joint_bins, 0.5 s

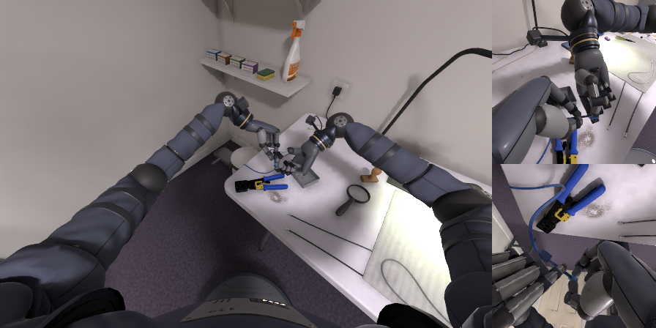R joints 61 45 -63 92 122 -82 119, 466 -71 925, -32 95 -1, -19 -8 -98, 0, tips 18 35 106, 19 55 107, 6 45 63, -10 43 56, -22 41 51. L joints 60 11 -48 72 96 -82 -3, 506 -73 925, -60 -28 -75, -41 91 -1, 0, tips 14 -40 124, 17 -52 126, 6 -45 62, -10 -43 56, -22 -42 51. Torso joints 616. Base. Head 2 50. Camera 127 3 1324, 65 3 -76, 4 -100 0

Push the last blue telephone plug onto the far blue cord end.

128 127 128 126 128 128 127 0 128 128 128 128 128 128 128 128 128 128 128 128 128 128 128 128 128 128 128 128 128 128 2 128 128 128 128 128 128 128 128 128 128 128 128 128 128 128 128 128 128 128 128 128
